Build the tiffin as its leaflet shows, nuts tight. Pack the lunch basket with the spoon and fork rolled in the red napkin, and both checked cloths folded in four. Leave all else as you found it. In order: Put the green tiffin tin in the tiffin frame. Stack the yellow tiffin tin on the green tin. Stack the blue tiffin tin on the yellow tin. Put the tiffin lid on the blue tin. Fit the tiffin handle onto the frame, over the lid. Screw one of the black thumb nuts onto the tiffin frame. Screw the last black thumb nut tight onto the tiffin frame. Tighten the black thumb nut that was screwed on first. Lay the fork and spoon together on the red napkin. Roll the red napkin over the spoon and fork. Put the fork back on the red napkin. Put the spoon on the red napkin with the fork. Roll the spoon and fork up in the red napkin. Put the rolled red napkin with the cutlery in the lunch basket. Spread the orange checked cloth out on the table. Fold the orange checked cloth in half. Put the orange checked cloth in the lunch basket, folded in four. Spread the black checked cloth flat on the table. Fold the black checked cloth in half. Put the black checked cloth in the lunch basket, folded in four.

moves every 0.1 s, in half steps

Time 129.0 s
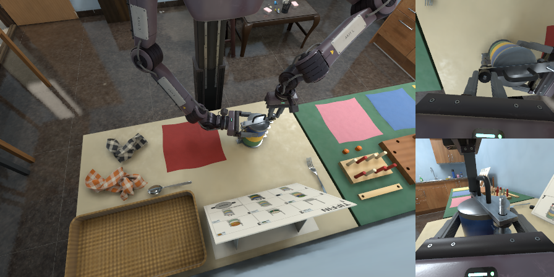C560 R556685368600500490490500400095e445622402 L572675372500600500400500502024e629583412

L496502502500582500500
L496502502500584500500e502486486
L496502502500584500500
L496502502500582500500
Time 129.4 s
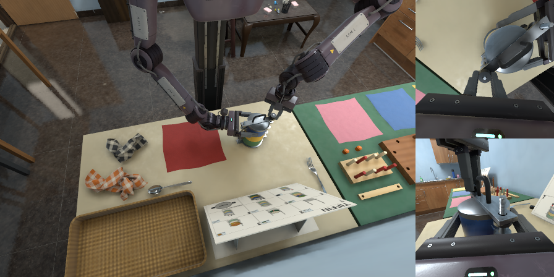C560 R556685368600500490490500400095e445622402 L572675372500600500420500561024e630580410

L496502502500582500500
L496502502500584500500
L497502504502584499500
L497502504502582499500
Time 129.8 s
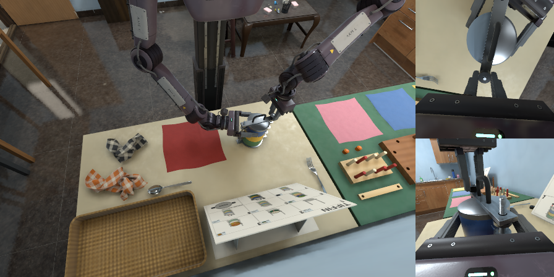C560 R556685368600500490490500400095e445622402 L571675372500600500471500596023e630578408

L497502504500582500500e500486487
L497502504500584500500
L497502504500584500500
L496500502500582500500
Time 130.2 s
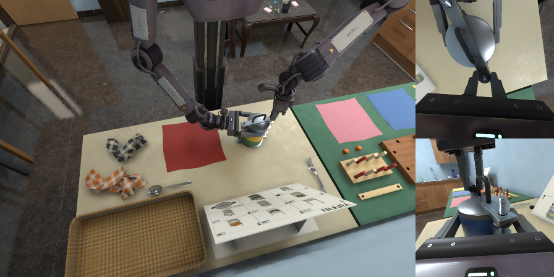C560 R556685368600500490490500400095e444622402 L571675372500600500533500594023e630575406

L496500502500576500500
L498500501500548500500
L498500501500518500500
hold
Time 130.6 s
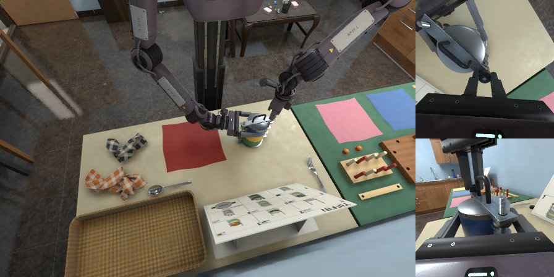C560 R556685368600500490490500400095e444622402 L571675372500600500559500581023e630574405

hold
L496500502500534500500
L496500502500570500500e497486486
L496500502500582500500
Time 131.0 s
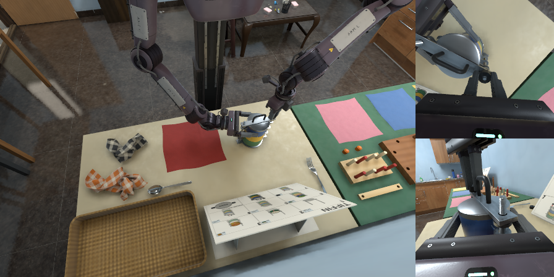C560 R556685368600500490490500400095e444622402 L571675372500600500583500556023e630573404

L496500502500582500500
L496500502500580500500
L496500502500580500500
L496500502500582500500
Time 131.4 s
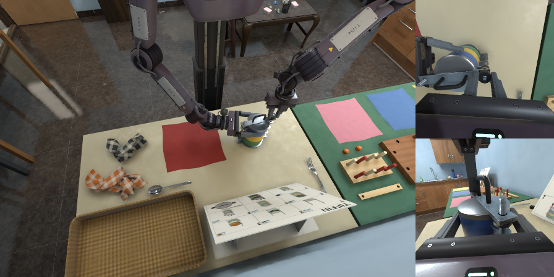C560 R556685368600500490490500400095e444622402 L571675372500600500600500498023e630570402

L496500502500582500500e494484483
L496500502500582500500
L496500502500582500500
L496500502500582500500
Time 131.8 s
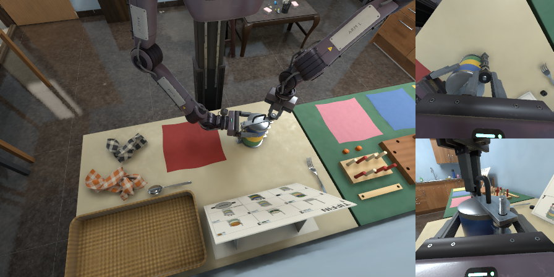C560 R557685368600500490490500400095e445622402 L572675372500600500579500439023e629567399

L496500502500582500500
L496500502500582500500
L496500502500582500500e491482482
L496500502500582500500
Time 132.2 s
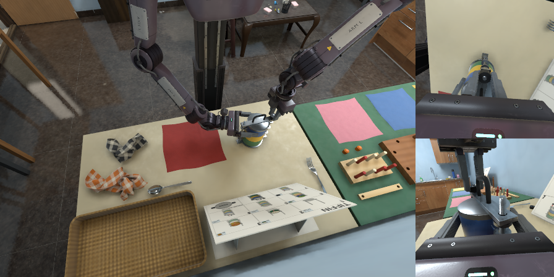C560 R556685368600500490490500400095e445622402 L572675372500600500528500404023e628563396

L496500502500576500500
L496500502500546500500
L496500502500516500500
hold
